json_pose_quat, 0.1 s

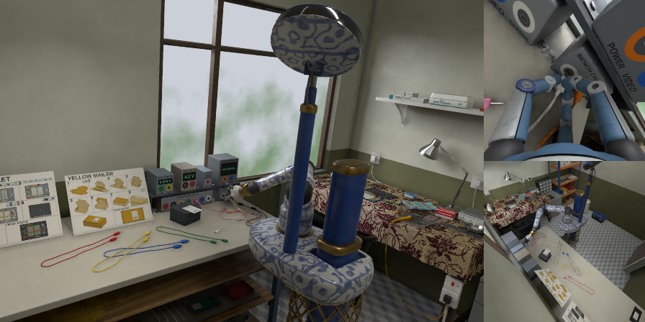R 747 -148 43, 86 8 -50, 24 -93 27, 6, tips 0 -14 146, 4 2 142, -9 11 146. Base. Camera -873 1087 818, 75 -61 -26, -61 -79 9
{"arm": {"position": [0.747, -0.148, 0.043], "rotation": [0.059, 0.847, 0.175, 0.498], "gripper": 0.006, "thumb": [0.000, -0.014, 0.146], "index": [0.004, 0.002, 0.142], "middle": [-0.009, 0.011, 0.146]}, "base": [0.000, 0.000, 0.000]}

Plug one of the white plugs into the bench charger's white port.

{"arm": {"position": [0.747, -0.147, 0.043], "rotation": [0.063, 0.840, 0.168, 0.512], "gripper": 0.000, "thumb": [0.000, -0.004, 0.141], "index": [0.000, 0.000, 0.140], "middle": [0.000, 0.000, 0.139]}}
